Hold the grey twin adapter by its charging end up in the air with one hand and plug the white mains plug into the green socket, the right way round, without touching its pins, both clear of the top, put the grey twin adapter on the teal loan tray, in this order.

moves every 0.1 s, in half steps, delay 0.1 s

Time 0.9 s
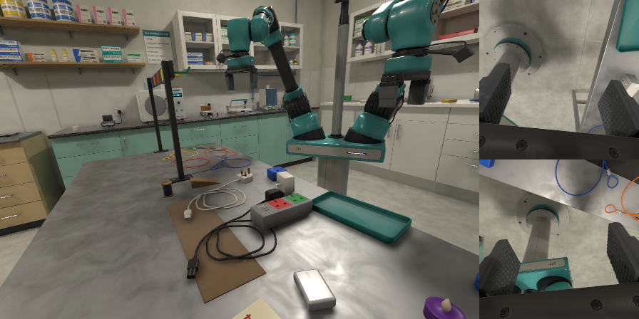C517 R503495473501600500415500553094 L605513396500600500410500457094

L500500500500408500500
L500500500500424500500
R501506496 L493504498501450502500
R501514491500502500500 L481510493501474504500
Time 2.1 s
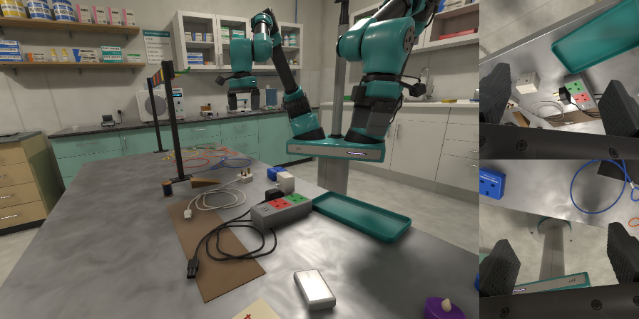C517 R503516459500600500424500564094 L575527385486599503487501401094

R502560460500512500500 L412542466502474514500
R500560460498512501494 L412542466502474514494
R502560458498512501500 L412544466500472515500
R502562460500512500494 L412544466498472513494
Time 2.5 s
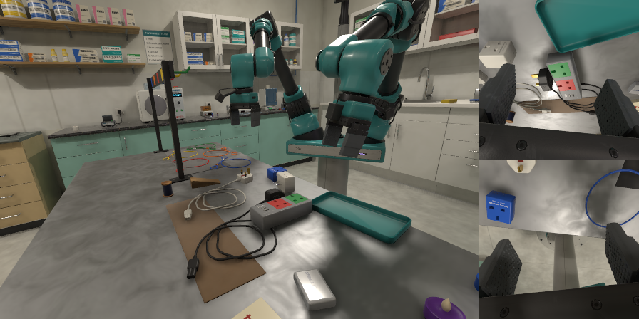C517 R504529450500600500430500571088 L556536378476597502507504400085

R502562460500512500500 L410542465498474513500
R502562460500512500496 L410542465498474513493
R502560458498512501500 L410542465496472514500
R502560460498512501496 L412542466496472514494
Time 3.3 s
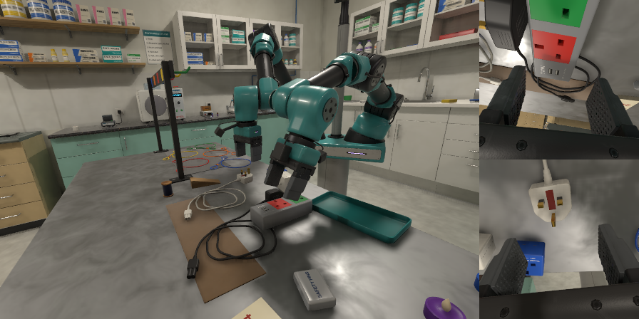C517 R504555433500600500443500582076 L519554363460591487545507411066

R501514489 L478508490497492505500
R501506496 L491506497
R500500500500500500500
hold
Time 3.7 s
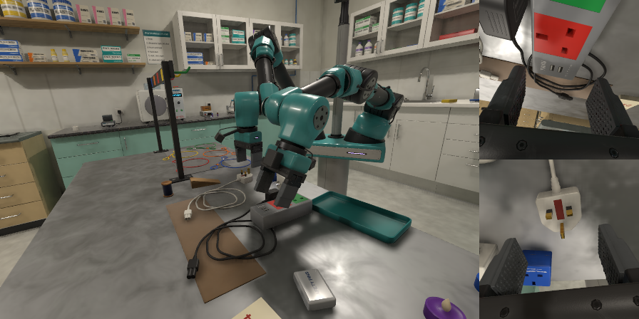C517 R505558431500600500445500583076 L514556361459590484549507413066

hold
R493506496 L498504501499500498500
R483516491 L494508502498500494500
R468532483500502500500 L490516503498500492500
R458546477500502500492 L491526505497500490500
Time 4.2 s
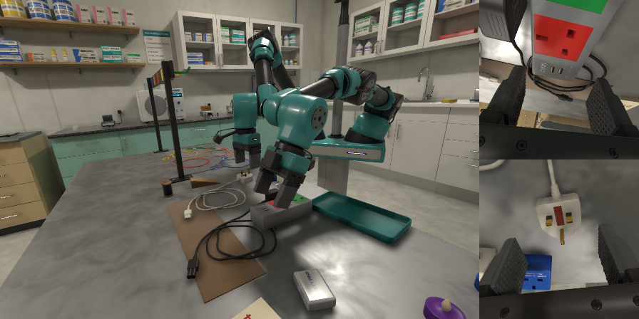C517 R502560430500600500445500584076 L514557362460590483549505413066

R461550481 L493534504497498490500
R475544487500500500494 L494538502
R489532493 L498536501499500498500
R496522499 L500526500
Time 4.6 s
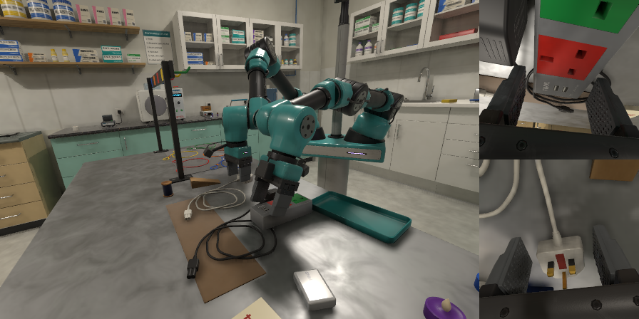C517 R495570426500600500446500584066 L512564362466592481550501413066

R498510501 L500512500
hold
R502500499
R502500499500500500460 L500500500500500500460
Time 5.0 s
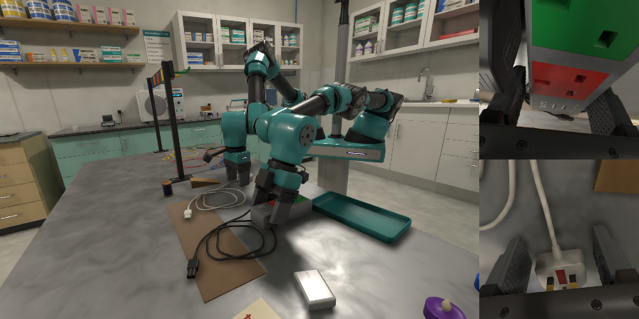C517 R494573426500600500446500584066 L512567362466592481550501413066

R500500500500500500460 L500500500500500500460
R500500500500500500460 L500500500500500500460
R500500500500500500460 L498500501500500500490
R500500500500500500490 L498500501500500500490
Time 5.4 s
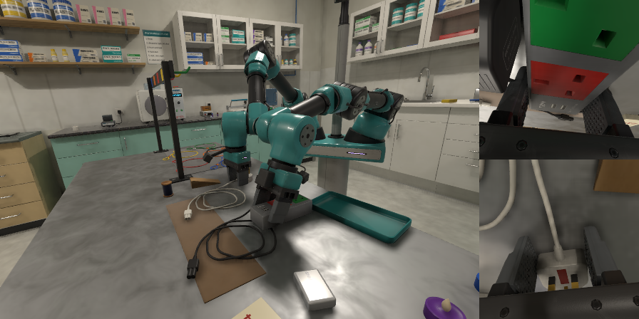C517 R494573426500600500446500584049 L512567362466592481550501413055

R500500500500500500490 L500500500500500500490
R500500500500500500490
R500494500 L502492499
R500482500 L502476499
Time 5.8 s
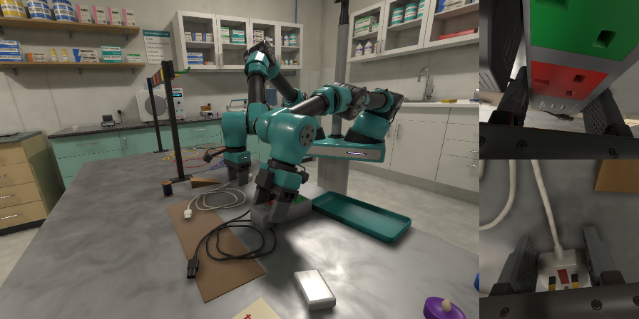C517 R494573426500600500446500584049 L512567362466592481550501413055

R502462499498500499500 L506454500
R502444499494498495500 L509436503499502504500
R504436501491496490500 L512434507497506509500
R507436502485496484500 L516444510494508514500
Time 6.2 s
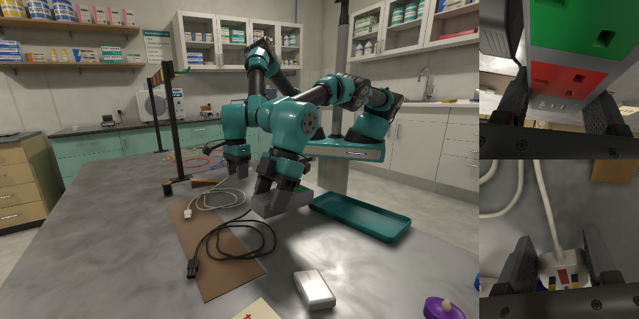C517 R495565426502600498445503584049 L513559363464592481549501413055

R510438499478494477500 L517456516493508519500
R510438499475492474500 L518460518494510521500
R511440501475492474500 L516462518494512521500
R511438501475492474500 L517462520492512521500
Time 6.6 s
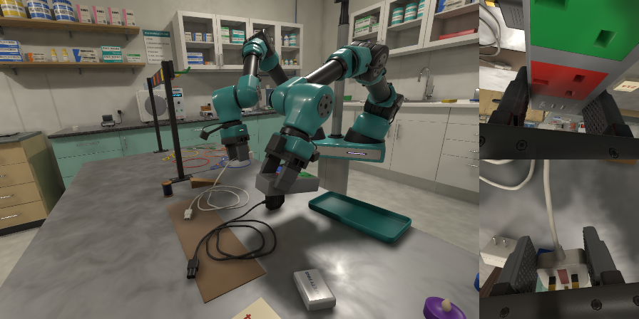C517 R497552426517597483443523579049 L517548366451585479543503410055

R513440500475492474500 L516464518492510521500
R511438501475492474500 L518462518494510521500
R511438501475492474500 L519462519494510521500
R511440501475492472500 L517464520492512521500
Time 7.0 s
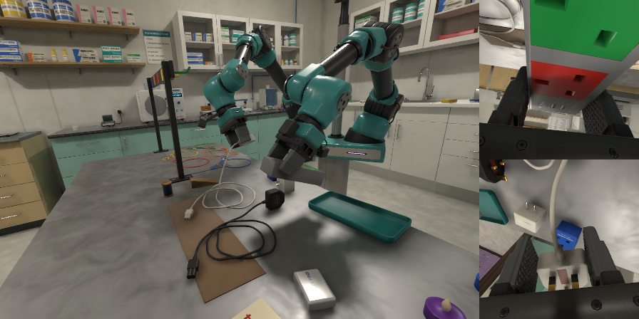C517 R499538426536587467446548569049 L520540370436574479535504406055

R511438501475492472500 L518464518492512521500
R509438503475490474500 L518464518494510521500
R511436503473490475500 L519462519494512521500
R511438503475492474500 L517462520492512521500
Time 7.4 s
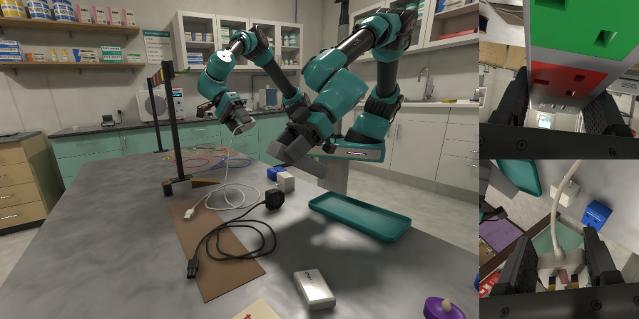C517 R502524426554571455453570554049 L524532374423561481527503404055

R511440501475492474500 L519464519492512523500
R510442499475492474500 L519468519494512523500
R511454496481494479500 L519478521495514525500
R515470489487496485500 L520492525496516528500
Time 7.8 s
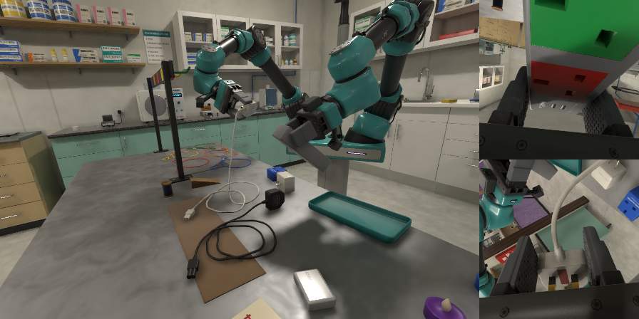C517 R505511426568550446466587536049 L528525379413547484519501402055

R519488480493496492500 L523506526499516532500
R521500475497498497500 L525516526502516533500
R523504472498500499500 L525520528502516535500
R521506473 L526520530500516535500
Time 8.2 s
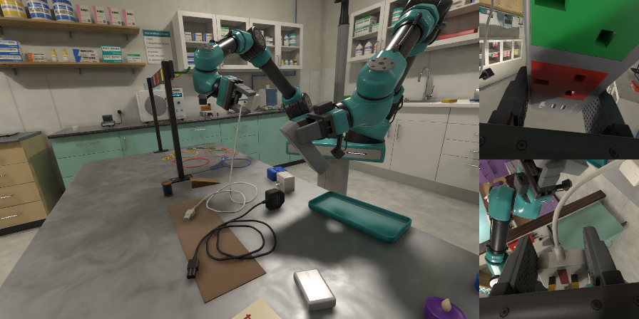C517 R508507422573541445471591530049 L533525384404526493508503400055

R521506473499500498500 L528522529500516535500
R523506472 L530524529500518535500
R521506473 L528522529500518535500
R521506473498500499500 L528524531502516535500
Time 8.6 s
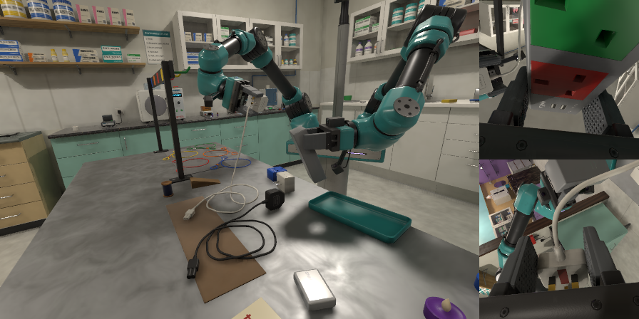C517 R513508416573540445472591529049 L539530391400501504496503400055

R521506473 L530524529502516535500
R521504473 L528522529502516533500
R518502478 L524524524501514529500
R514504483 L520528519501510523500
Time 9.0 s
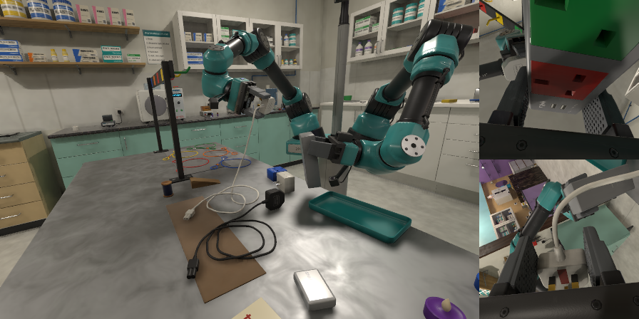C517 R518509410574539445473592528049 L546535397404476516483502401055

R507504489 L512528511500506515500
R505500494 L504530507500504506500
L501526502
L500518500
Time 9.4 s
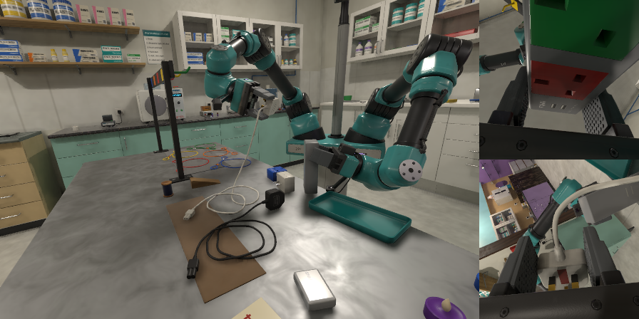C517 R520510407574539445473592528049 L549541400409464521478500402055

L500508500
hold
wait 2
L498506501499500498515
L498504501
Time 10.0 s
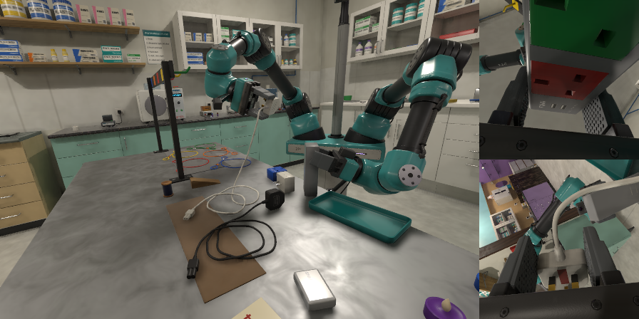C517 R520510407574539445473592528049 L549542400409464521478500403055

hold
L501500502498500501500
R499500498499500498500 L502500501
R503502495 L510498497
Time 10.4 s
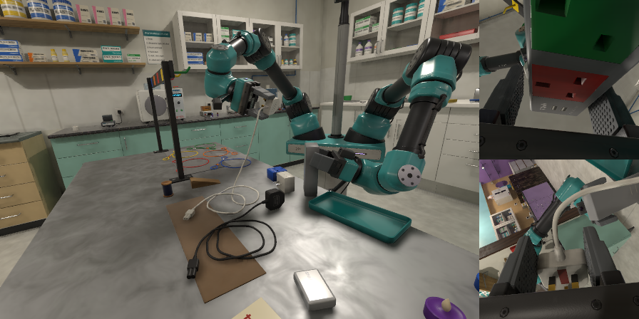C517 R520510407574539445473592528049 L549543400409464521478500403070

R505504490 L519494494500500500506
R511506480499500498500 L535488491498500501500
R512508471 L545484488496498501507
R515508468501500496500 L540480486489498505500
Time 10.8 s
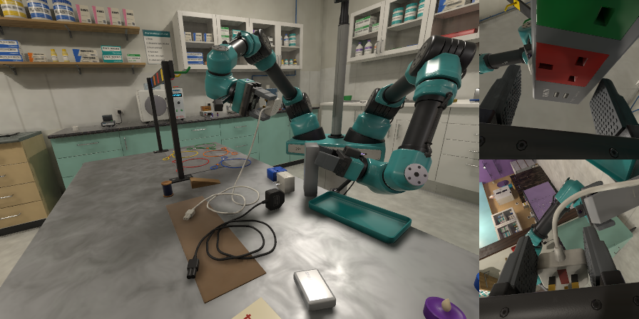C517 R521511405574538445474592528049 L553541399409464521478499403076

R515508466501502496500 L531476484480498508500
R515510466501502496500 L520472483472498511500
R515510466 L512472486466498512500
R517512466501500498500 L510472486465498515500
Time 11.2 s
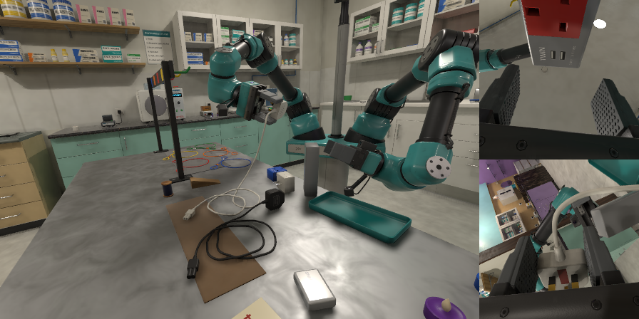C517 R524512398575536444476593528049 L560536395411462524480485403077

R517510466501502496500 L510472484465496515500
R515510466501502496500 L510474484465496515500
R515508468 L508474485464498513500
R515508468501500496500 L504474484464498513500
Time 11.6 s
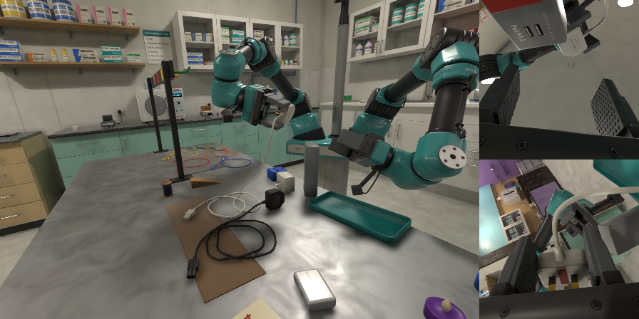C517 R528515390575534444479593529049 L562530392414460533486457411077

R515508468 L499476482465496515500
R515510468501502496500 L491480478467496514500
R513508469 L484484476467498514500
R512510471501500498500 L480486477464498513500
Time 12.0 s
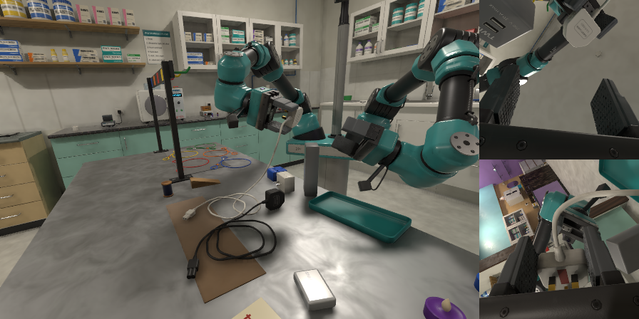C517 R531517383576533444482594530049 L562525388418461541494434425077

R514508471501500496500 L480486477464496513500
R514508471 L478484475465496515500
R513510469499502498500 L477488474467496514500
R514508471499502498500 L478486477469496514500
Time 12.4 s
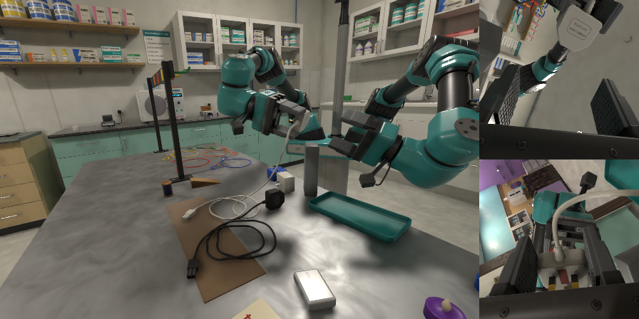C517 R534519376577531444484594531049 L558522383421465550503416446077

R513508475501500496500 L481488479470496511500
R509504481 L485490484478498509500
R504504486 L490496488485498507500
L496498495
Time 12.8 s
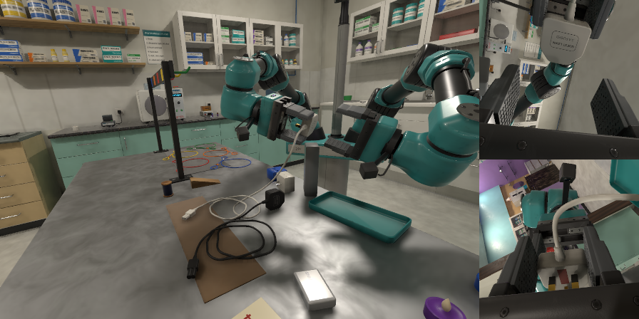C517 R537520371577530444486594531049 L554519378423470556512407466077

L499498498498500501500
R502500499
hold
R500500500
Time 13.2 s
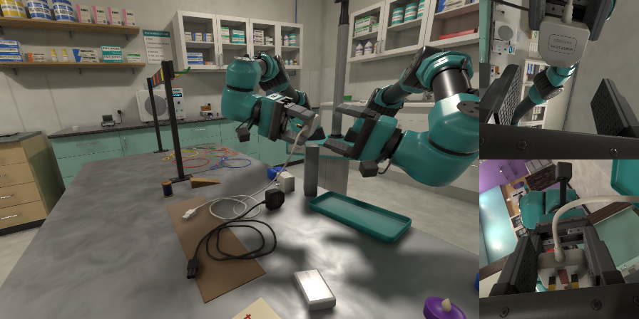C517 R537521370577530444486594531049 L553519377423470556513406469077

hold
hold
R498500501
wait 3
L490500501
L476498503501500502497
